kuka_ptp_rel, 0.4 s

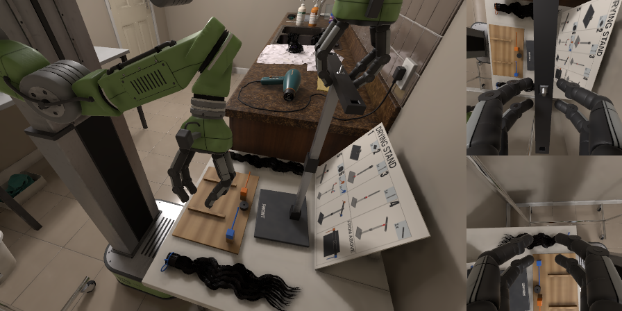R joints -11 -31 81 62 90 151 -63, 440 -237 321, 0 -42 -91, -100 0 0, 32, tips 18 -24 146, 18 24 147, -18 24 147, -18 -24 147. L joints -21 66 26 20 120 148 -34, 656 -23 494, -1 1 -100, 100 10 -1, 34, tips 18 25 146, 18 -25 147, -18 -25 147, -18 25 146. Torso joints 828. Base. Camera 574 -477 650, -21 73 -65, 96 28 0

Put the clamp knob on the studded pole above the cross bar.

R: PTP_REL {A1 0.00, A2 -0.09, A3 0.02, A4 0.08, A5 0.00, A6 0.00, A7 0.00}
R: GRIP(31.8)
L: PTP_REL {A1 -0.33, A2 -1.50, A3 5.30, A4 -1.13, A5 -2.63, A6 2.05, A7 -1.74}
L: GRIP(36.7)
L: SET_thumb({thumb_x 0.0, thumb_y -0.2, thumb_z 1.1})
